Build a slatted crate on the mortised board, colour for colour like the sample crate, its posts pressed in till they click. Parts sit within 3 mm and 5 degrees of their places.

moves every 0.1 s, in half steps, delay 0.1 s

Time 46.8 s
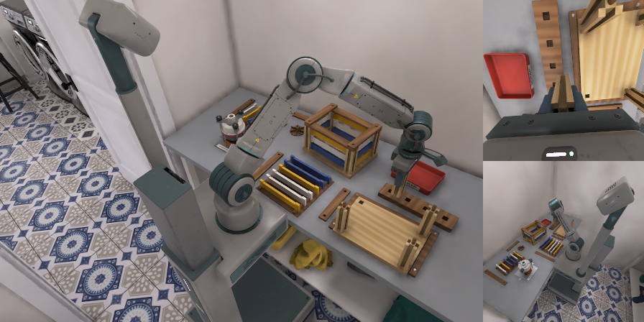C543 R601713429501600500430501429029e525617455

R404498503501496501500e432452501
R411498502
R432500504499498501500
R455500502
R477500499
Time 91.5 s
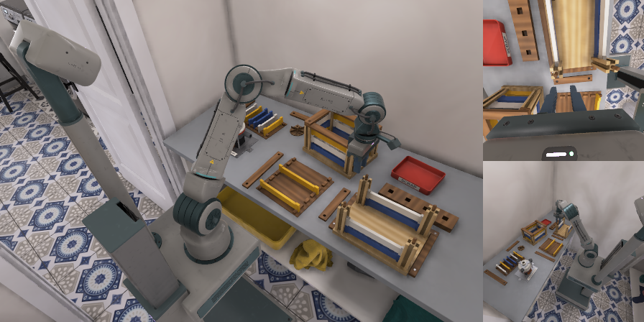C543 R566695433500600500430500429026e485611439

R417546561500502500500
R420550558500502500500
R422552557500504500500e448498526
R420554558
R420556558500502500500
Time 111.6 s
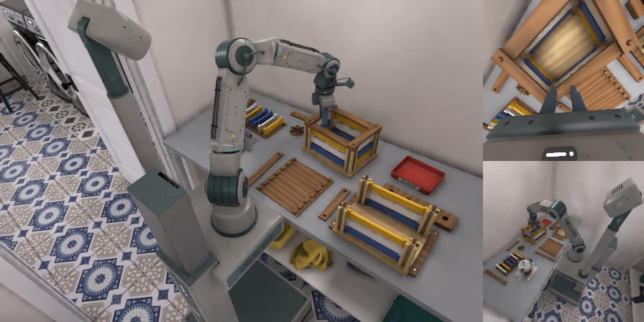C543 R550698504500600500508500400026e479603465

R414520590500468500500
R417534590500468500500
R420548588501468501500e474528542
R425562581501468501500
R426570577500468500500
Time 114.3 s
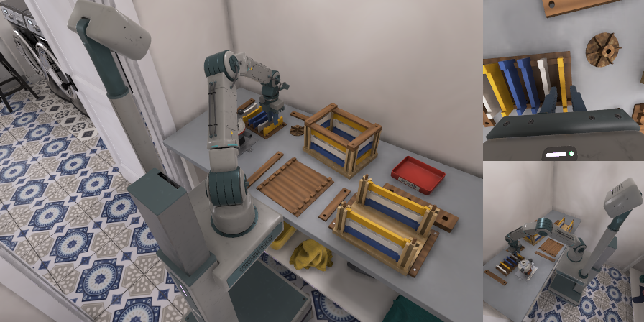C543 R505734550500600500566500425026e466623489

R500530500
R499514499
hold
hold
R500500500500500500474
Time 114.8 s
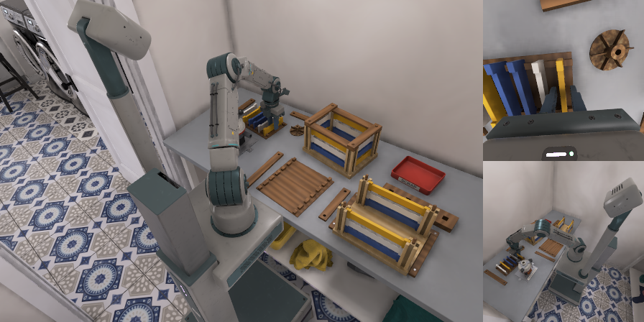C543 R505739551500600500566500425026e468627492

hold
hold
hold
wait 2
R500482500
R503460497e491482487
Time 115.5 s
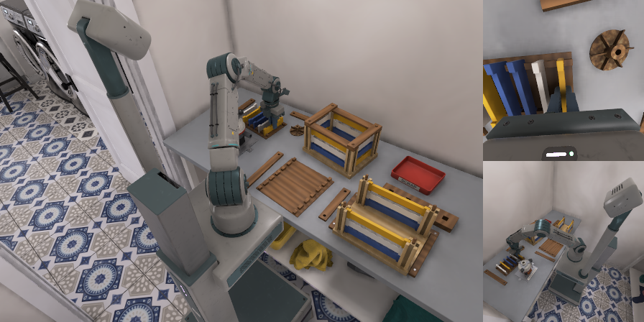C543 R505739551500600500566500425009e467627492

R511430479e492460470
R522410459e500442452
R539406433500498500500e509430438
R550414415e514432431
R552420408e515436427
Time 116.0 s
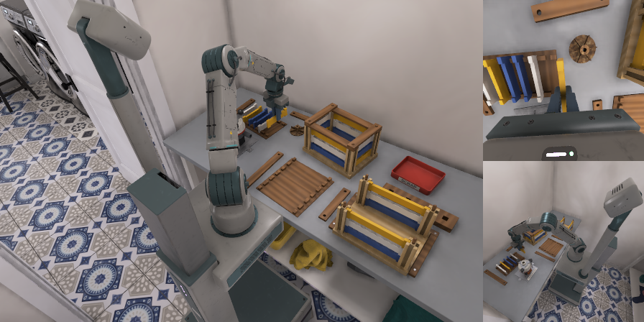C543 R511719541500600501567500425009e467615482

R553422407499498501500e515442424
R555422405e515448424
R556426404
R556434401499498499500
R559446396
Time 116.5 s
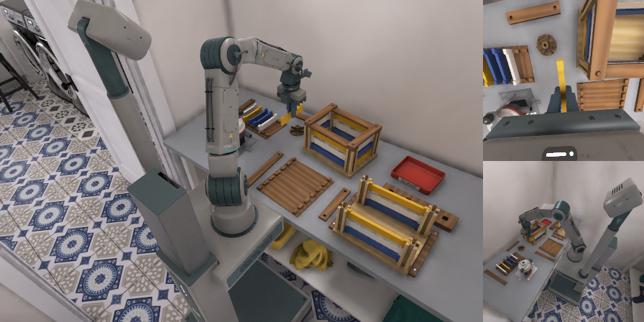C543 R525699516500600501567501426009e471600462

R563464390500498500500
R564480386500498500500
R566490385
R567496386497498500500
R566498387
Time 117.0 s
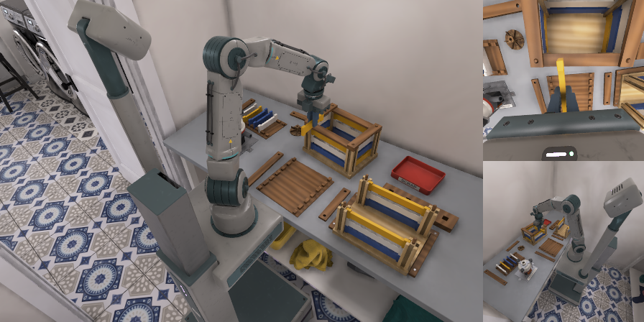C543 R542692487500600501569501427009e476593445

R566500385500498500500e521496478
R566500385
R566500385499498499500
R566500385499498499500
R566498385500498500500
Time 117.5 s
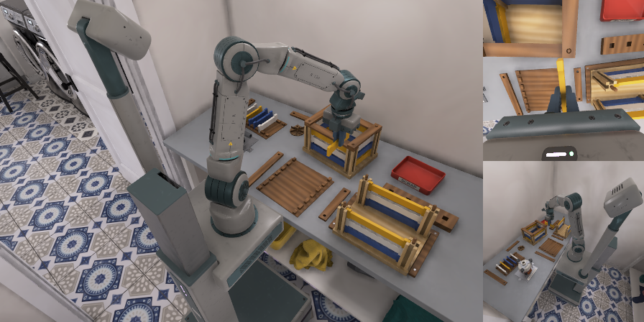C543 R559692457500600501570501429009e483592439

R566498385500498500500
R566498385
R566500385499498499500
R566500385499498499500e565524495
R564500386e570528491
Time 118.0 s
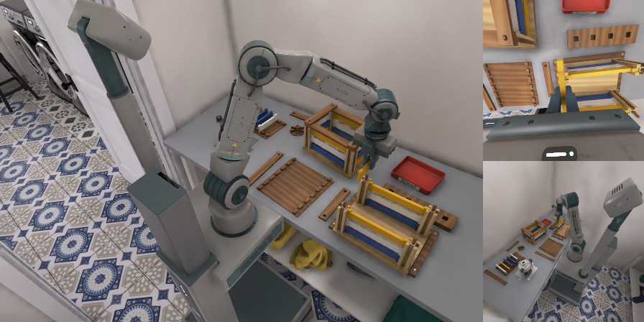C543 R577692427500600501572501430009e496596437

R566498387500498500500e575532481
R566500385500496500500e577536472
R566500385
R563500390
R558500400499498499500
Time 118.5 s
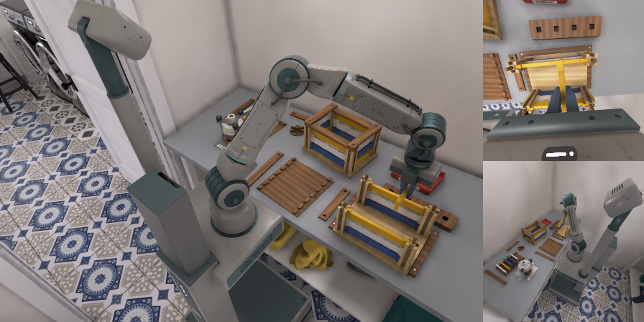C543 R594692397500600501573501432009e516605431

R544500423
R528500451
R513498478
hold
hold
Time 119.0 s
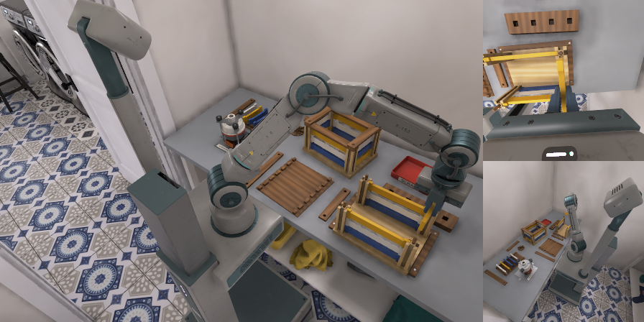C543 R603692382500600501574500432009e527612422

R499500501
hold
hold
R499528499506500495500
R499558499509500489500
R499566499
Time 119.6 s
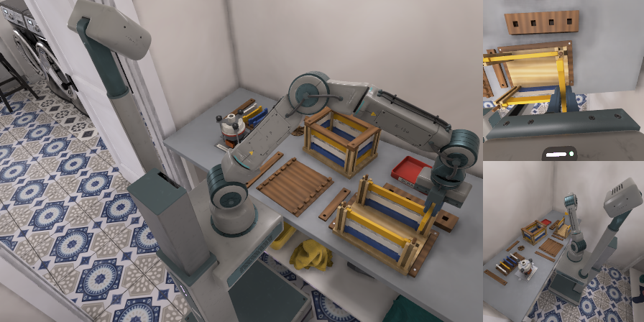C543 R602694383502600502574500432009e527612422

R500552500503500497500e513512502
R499532501e511512503
R499518499499500501500
R497514497496500504500
R500524500493500507500
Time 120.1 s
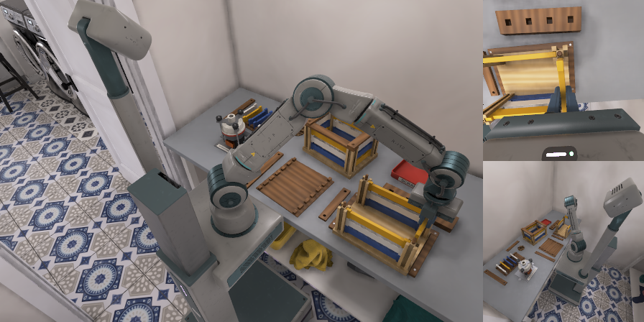C543 R602706382505600505574500432009e529614421

R500544500493500507500
R500560500496500504500
R500578500
R500590500
R500590500e531538502
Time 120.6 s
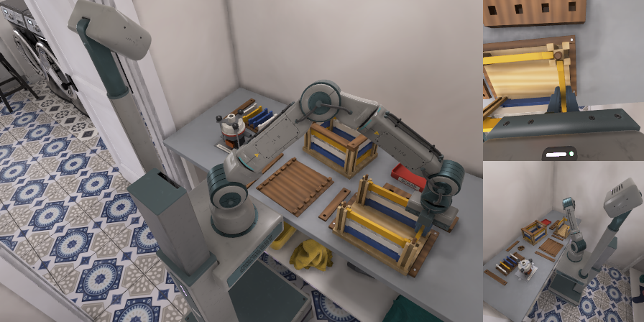C543 R602718382500600500574500432009e535620422

R500576500
R500554500
R500532500
hold
R500504500
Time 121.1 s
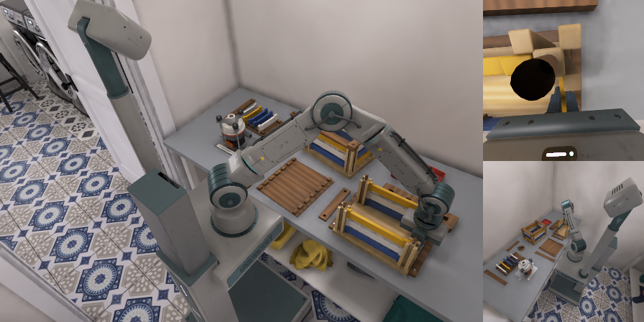C543 R602736382500600500574500432009e541628422

hold
hold
R500502500500500500517
R500498500
R500480500
R500456500
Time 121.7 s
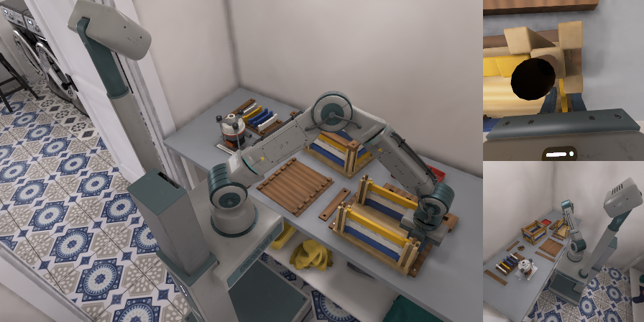C543 R602736382500600500574500432026e541628422

R500422500
R500394500
R499374501e460452509
R494372505e458456511
R483382526
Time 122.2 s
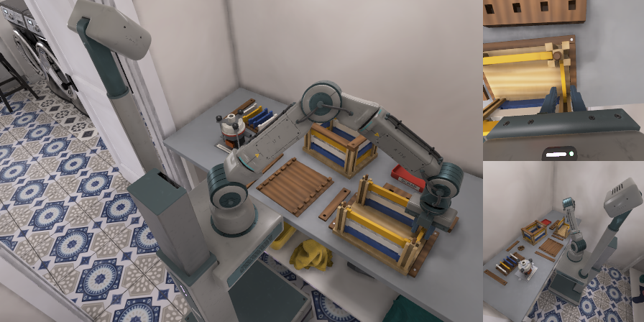C543 R602714382501600500574499432026e533618423

R468400551
R450438582499502501500
R438476604
R431498615
R430500614501502501500
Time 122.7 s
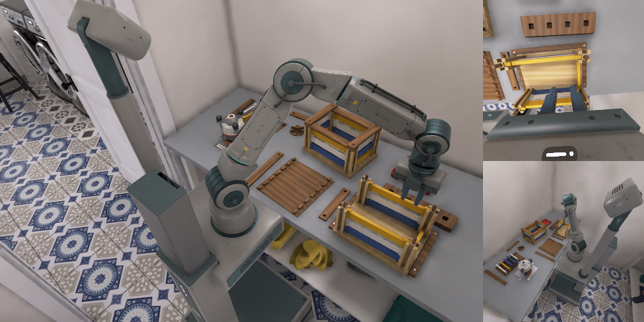C543 R592693398501600500573499432026e516605431

R430500614e422466530
R430500614500502500500e424470526
R431502615500502500500
R430504614
R432508612501502501500
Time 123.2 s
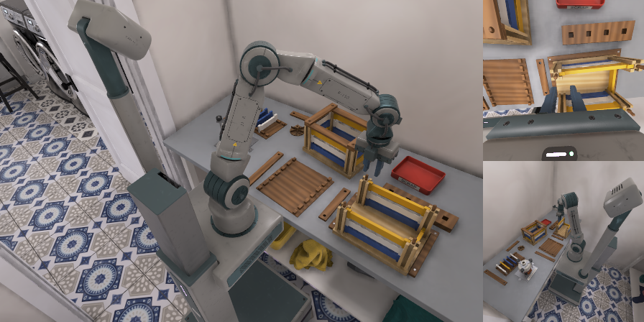C543 R574694428501600500572499430026e495596437

R433512614
R433516614
R430518614500502500500
R430516614e465498521
R432516612501502501500e469502528
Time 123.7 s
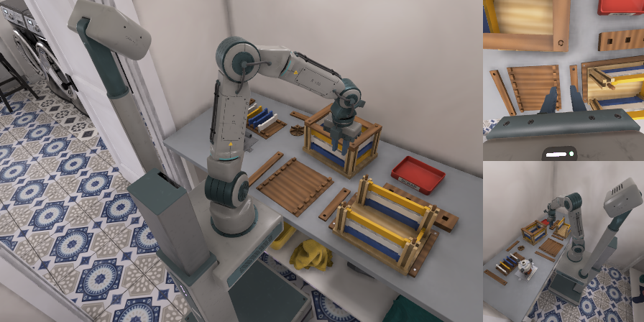C543 R556697457501600500571499429026e482592439

R432518612501502501500
R432518612
R431516615
R431518615501502501500
R432518612
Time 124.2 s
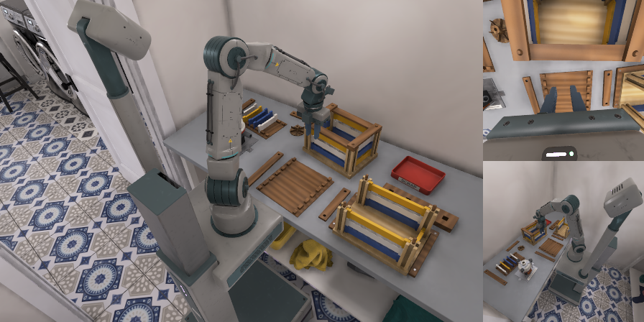C543 R537701487500600500570499428026e475594448

R432520612
R432522612501502499500e470528559
R432524612e467532565
R432526612
R433528611501502501500
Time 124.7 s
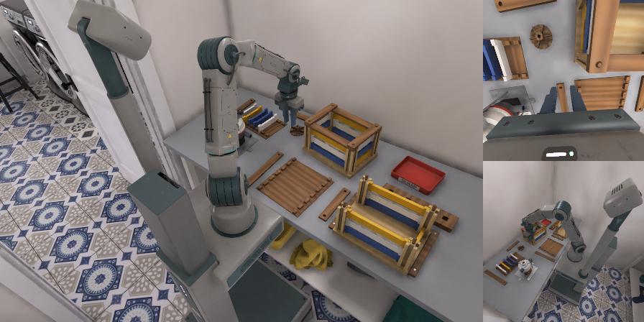C543 R519707516501600500568499427026e468600463

R432532610
R432530610
R432530610
R435530610501502499500e471564564
R433530611e471570564
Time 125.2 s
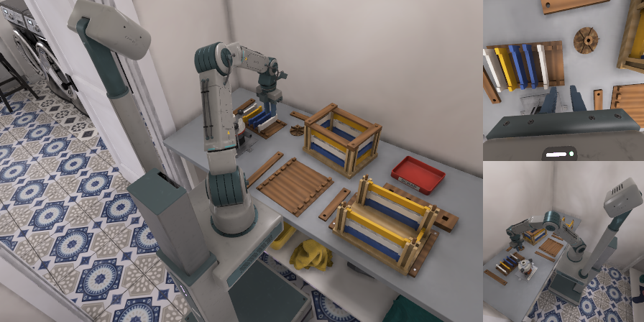C543 R501715545500600500568500426026e462613479

R432530610501502501500e475576562
R436532606501502501500
R444534596
R461534567
R478530536
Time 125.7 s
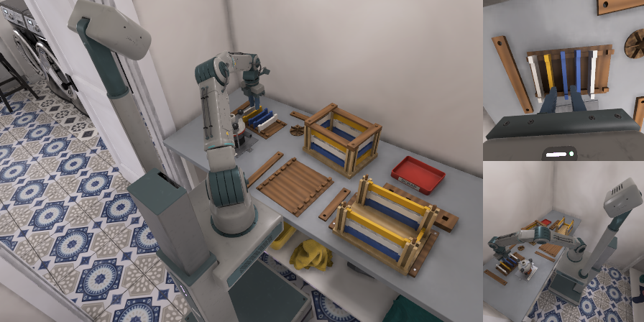C543 R484723573500600499566500425026e456633496

R494516514
hold
hold
hold
R501500499
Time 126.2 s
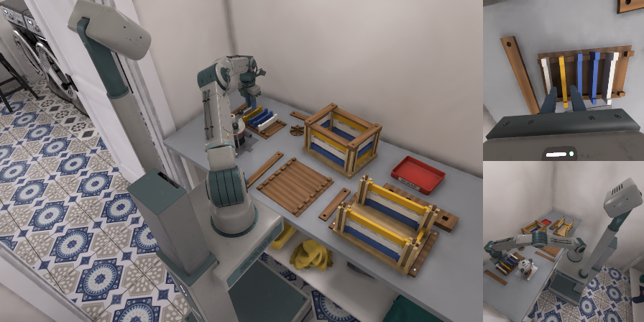C543 R481727578500600500566500425026e456639499

R501502499
R501510499
R501522499500502500500
R501542499
R500554500
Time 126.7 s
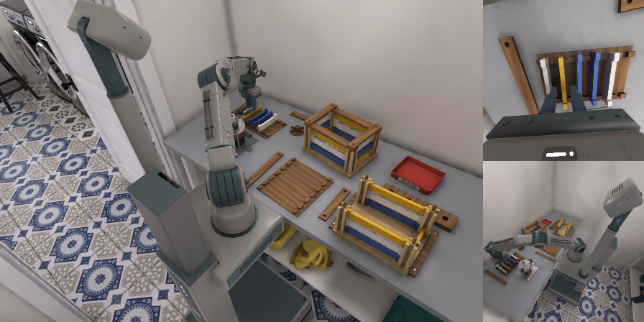C543 R481729578500600500566500425026e456640499

R500546500
R500530500
R501514499
hold
hold
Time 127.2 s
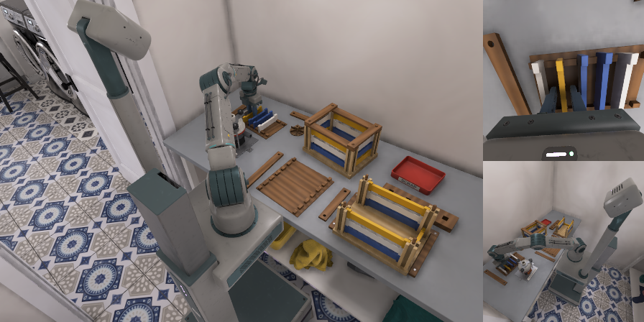C543 R481739578500600500566500425026e457644501

R500498500500500500474
hold
hold
hold
hold
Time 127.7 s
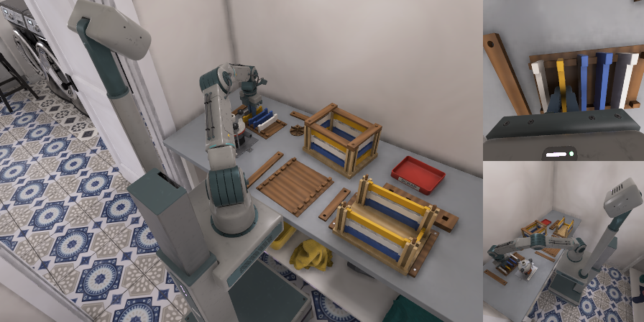C543 R481739578500600500566500424009e457644501

hold
R499482499
R500458497
R506420486
R514394474
R521380457500498500500
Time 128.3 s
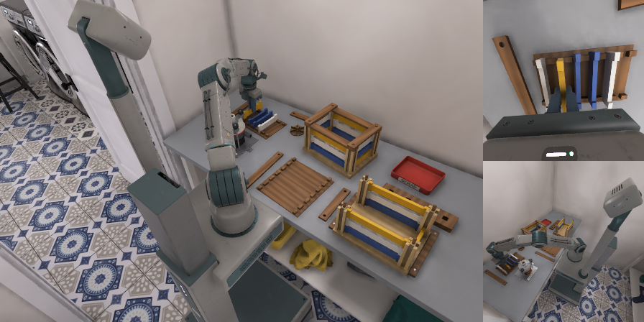C543 R482728576500600500566500425009e457639499

R527380446e496418445
R533386435500498500500
R538394426
R546418408497498500500
R554446392497498500500
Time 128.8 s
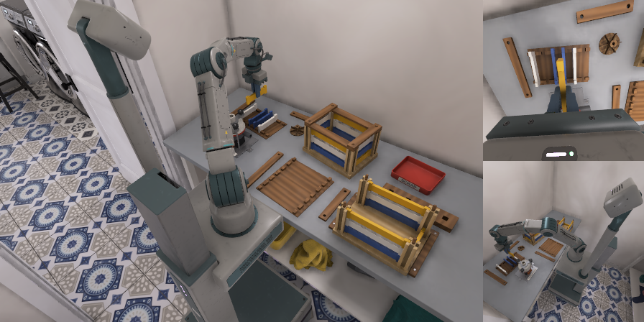C543 R490698560500600501567501426009e457617484

R560474384500496500500
R563490379
R563496376
R562498377497498500500e518458430
R563498379e518464433
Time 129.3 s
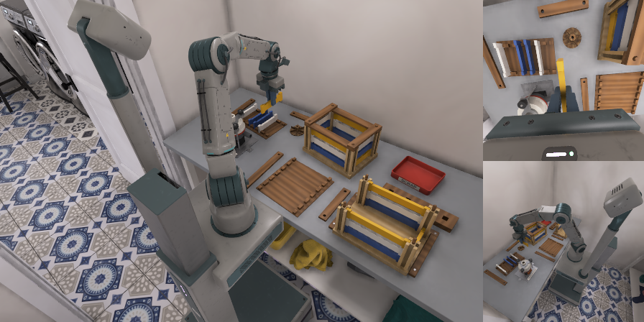C543 R506693529500600501568501427009e463600462

R563498379e519468432
R565496377500498500500
R562498377
R562498377499498499500
R562498377497498500500
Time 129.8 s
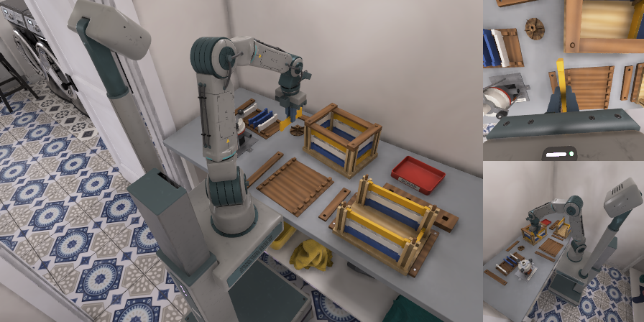C543 R523693497500600501570501429009e468592444

R562498380
R563498379499498499500
R562498377
R562498377500498500500
R563500379499498501500
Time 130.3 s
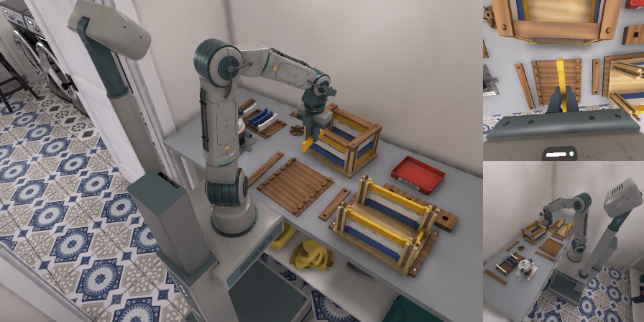C543 R539692465500600501571500430009e472589429

R562500380
R560498379499498499500
R562498377499496499500e529508517
R560498381
R557500393
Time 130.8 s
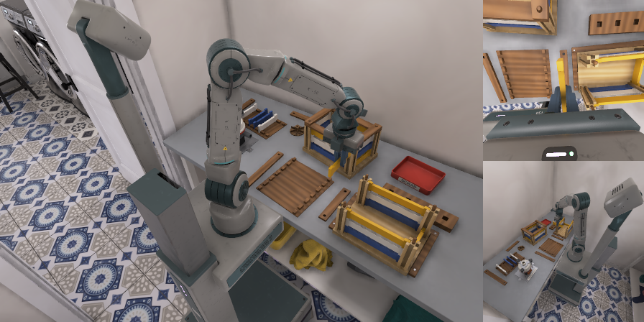C543 R555692434500600501573501432009e478589428

R543500416
R527500446500498500500
R513500475
hold
hold
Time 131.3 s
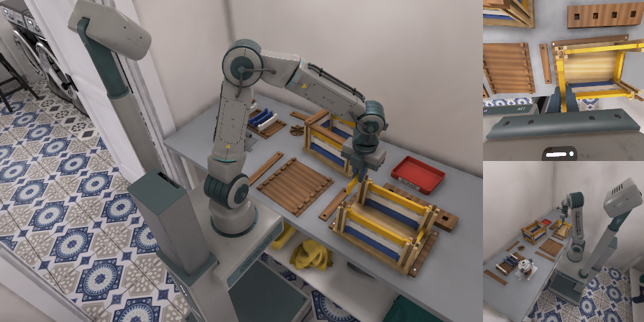C543 R564692418500600501574501432009e487592432

hold
hold
R500528500503500495500
R500556500508502490500
R500564500507502493500
R500552500504500496500
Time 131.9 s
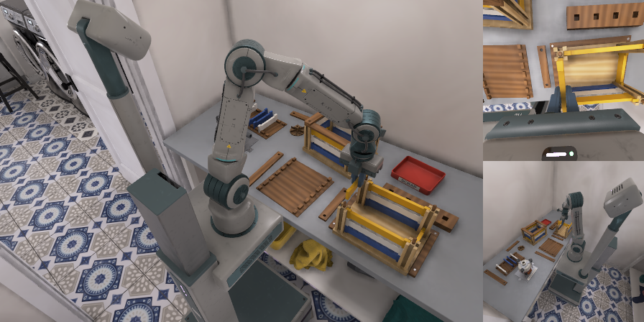C543 R563699418504600504573500432009e489592432

R497532500
R496516498499500501500
R499516499494500505500
R500526500491500508500
R501542501493500507500e534522534
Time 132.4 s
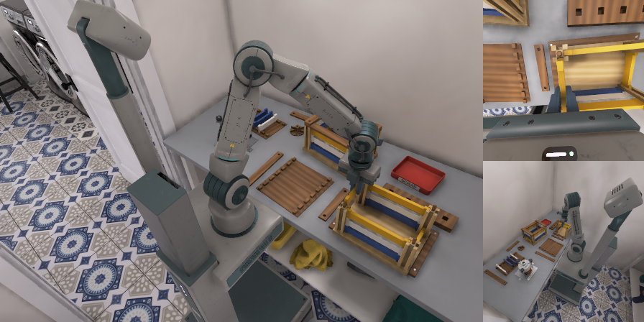C543 R563707418502600502573500432009e494595435

R500556500e541526531
R500574500499500501500
R500588500
R500588500
R500578500
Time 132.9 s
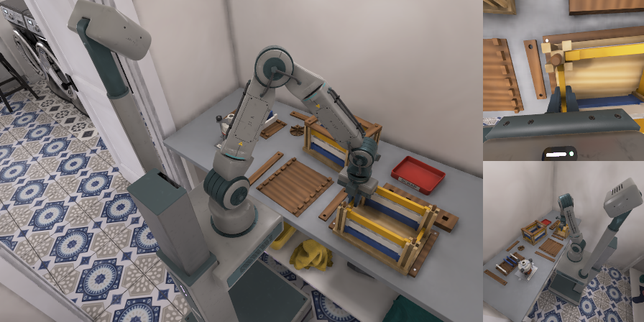C543 R563725418499600499573500432009e506602442

R500554500
R500532500
R500514500
hold
hold
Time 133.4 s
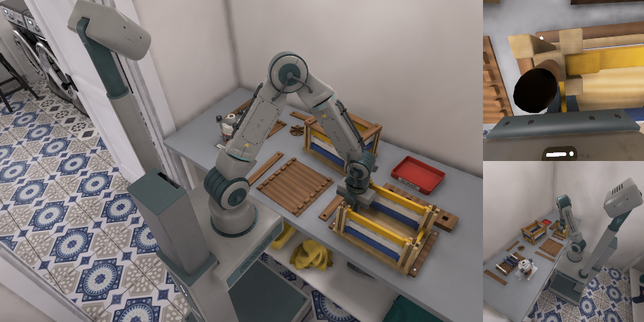C543 R563735417500600499573499432009e515607442

R500502500500500500517
R500496500
R500482500
R500458500
R500424500
R500392500e427456493
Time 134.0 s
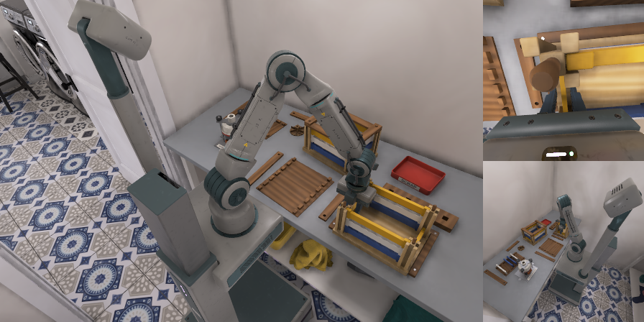C543 R563731417500600499573499432026e512606442

R497374500
R496372504
R486390526
R473416557
R458460591499502501500
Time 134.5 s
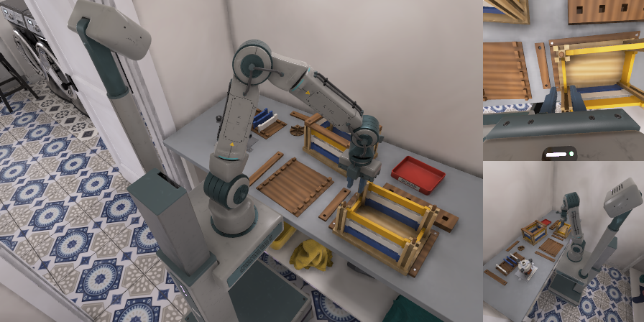C543 R562702420500600500573499432026e491594436

R449498611
R444522620500502500500e463496512
R442526622e471500521
R443526619501502501500e477502529
R443526619501504501500e480506534
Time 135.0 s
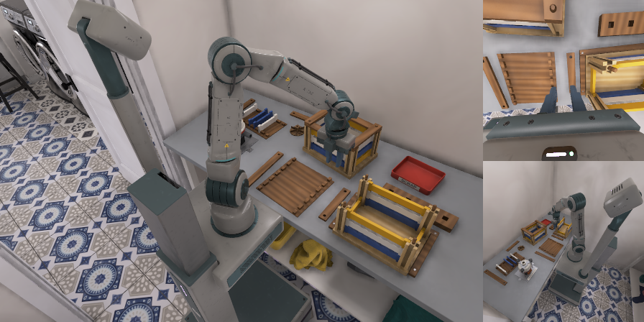C543 R549700447500600499572499431026e478591436

R443526619e481510541
R443526619e480512550
R444526620503502500500e480516556
R445528619
R444526617
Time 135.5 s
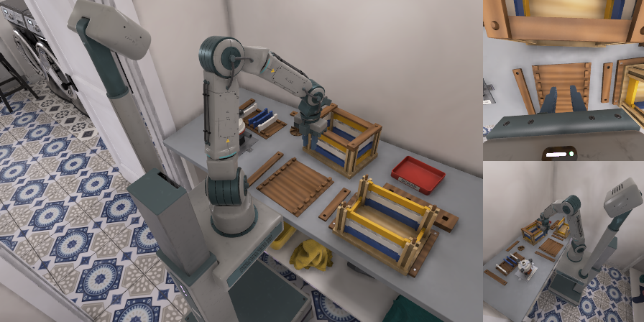C543 R534707478500600499571499429026e472593447

R443526619500502500500
R443526619
R443526619503502500500
R444526617503502500500e470542565
R444526617e467548568
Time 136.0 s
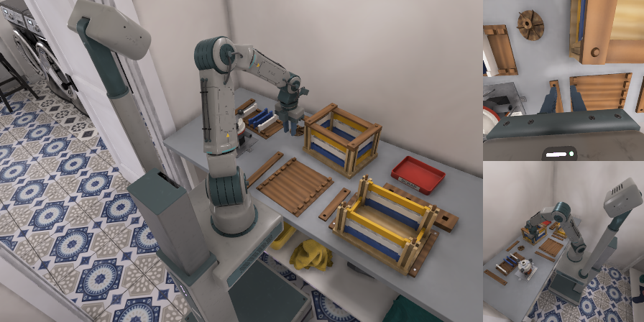C543 R519714509500600499569499428026e466601464

R444526620500502500500e469550568
R444526617e474552564
R444526617503504500500e476558560
R446526616e477562558
R446526613
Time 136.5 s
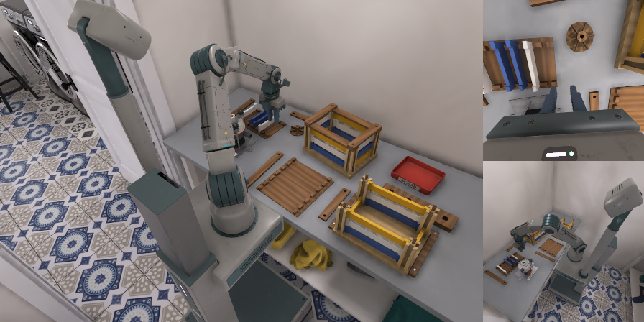C543 R504721540500600499568499426026e458615482

R451524604
R465522577500502500500
R479516548
R492508521
hold
